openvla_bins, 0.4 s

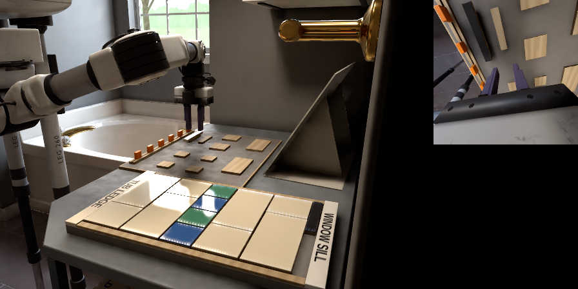R -69 -57 1054, 0 96 29, 92 11 -38, 30. Base. Camera 339, 0 -95 -30

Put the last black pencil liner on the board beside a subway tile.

112 132 163 130 128 128 70 128 128 128
